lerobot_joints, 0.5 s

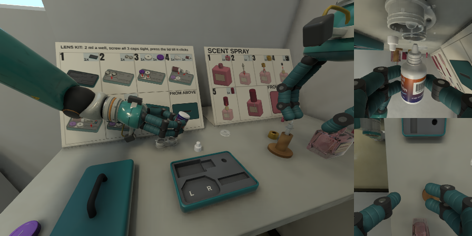R joints 102 100 -87 142 96 -75 60, 313 -289 131, -1 0 -100, 100 6 -1, 32, tips 0 -25 145, 12 24 147, -12 24 147. L joints 108 35 -127 83 -127 -46 121, 467 -95 66, -13 -95 -27, 99 -14 0, 26, tips 0 22 145, 12 -21 146, -12 -21 146. Torso joints 445. Base. Head -14 26. Camera 194 -23 216, 87 -22 -44, -25 -97 0
{"right_j1.pos": 102.3, "right_j2.pos": 99.8, "right_j3.pos": -87.0, "right_j4.pos": 141.7, "right_j5.pos": 96.5, "right_j6.pos": -75.0, "right_j7.pos": 59.9, "right_grip.pos": 25, "right_thumb_x.pos": 0.0, "right_thumb_y.pos": -25.1, "right_thumb_z.pos": 145.5, "right_index_x.pos": 11.5, "right_index_y.pos": 24.0, "right_index_z.pos": 146.7, "right_middle_x.pos": -11.5, "right_middle_y.pos": 24.0, "right_middle_z.pos": 146.7, "left_j1.pos": 107.5, "left_j2.pos": 34.6, "left_j3.pos": -127.2, "left_j4.pos": 82.8, "left_j5.pos": -126.9, "left_j6.pos": -45.9, "left_j7.pos": 121.4, "left_grip.pos": 20, "left_thumb_x.pos": 0.0, "left_thumb_y.pos": 21.8, "left_thumb_z.pos": 145.1, "left_index_x.pos": 11.5, "left_index_y.pos": -20.9, "left_index_z.pos": 146.3, "left_middle_x.pos": -11.5, "left_middle_y.pos": -20.9, "left_middle_z.pos": 146.2, "t1.pos": 444.9, "forward.pos": 0.0, "left.pos": 0.0, "turn_left.pos": 0.0, "pan.pos": -14.2, "tilt.pos": 25.8}

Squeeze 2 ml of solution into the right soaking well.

{"right_j1.pos": 102.3, "right_j2.pos": 99.8, "right_j3.pos": -87.0, "right_j4.pos": 141.7, "right_j5.pos": 96.5, "right_j6.pos": -75.0, "right_j7.pos": 59.9, "right_grip.pos": 26, "right_thumb_x.pos": 0.0, "right_thumb_y.pos": -25.9, "right_thumb_z.pos": 145.5, "right_index_x.pos": 11.5, "right_index_y.pos": 24.1, "right_index_z.pos": 146.7, "right_middle_x.pos": -11.5, "right_middle_y.pos": 23.7, "right_middle_z.pos": 146.5, "left_j1.pos": 107.5, "left_j2.pos": 34.6, "left_j3.pos": -127.2, "left_j4.pos": 82.8, "left_j5.pos": -126.9, "left_j6.pos": -45.9, "left_j7.pos": 121.4, "left_grip.pos": 9, "left_thumb_x.pos": 0.0, "left_thumb_y.pos": 9.4, "left_thumb_z.pos": 140.6, "left_index_x.pos": 11.5, "left_index_y.pos": -10.3, "left_index_z.pos": 142.6, "left_middle_x.pos": -11.5, "left_middle_y.pos": -10.3, "left_middle_z.pos": 142.6, "t1.pos": 444.9, "forward.pos": 0.0, "left.pos": 0.0, "turn_left.pos": 0.0, "pan.pos": -14.3, "tilt.pos": 25.7}
